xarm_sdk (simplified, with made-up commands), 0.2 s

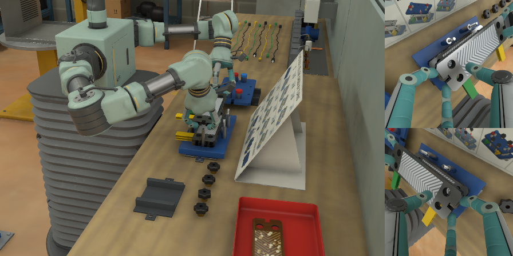R 454 -246 118, -1 52 -85, 1 -85 -52, 50, tips 0 -43 147, 21 19 147, -21 19 147. L 452 -30 119, 1 -52 -85, 1 -85 52, 50, tips 0 43 146, 22 -19 148, -20 -18 147. Base. Camera 688 -1395 692, -20 87 -46, 97 23 1
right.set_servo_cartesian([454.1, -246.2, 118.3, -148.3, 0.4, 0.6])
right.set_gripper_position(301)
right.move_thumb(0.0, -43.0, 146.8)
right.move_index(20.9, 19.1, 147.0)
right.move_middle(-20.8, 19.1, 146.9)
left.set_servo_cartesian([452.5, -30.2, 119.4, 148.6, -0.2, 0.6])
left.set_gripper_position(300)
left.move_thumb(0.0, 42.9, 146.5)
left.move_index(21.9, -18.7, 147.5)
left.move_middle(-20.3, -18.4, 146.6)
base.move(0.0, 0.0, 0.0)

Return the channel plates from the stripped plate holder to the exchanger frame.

right.set_servo_cartesian([452.6, -241.9, 113.7, -147.6, 0.5, 0.6])
right.set_gripper_position(210)
right.move_thumb(0.0, -43.5, 146.5)
right.move_index(20.6, 10.9, 146.1)
right.move_middle(-20.8, 11.3, 146.1)
left.set_servo_cartesian([453.1, -33.4, 115.1, 147.9, -0.4, 0.5])
left.set_gripper_position(208)
left.move_thumb(0.0, 42.7, 146.3)
left.move_index(21.1, -11.8, 146.8)
left.move_middle(-20.2, -9.1, 145.2)
base.move(0.0, -0.2, 0.0)
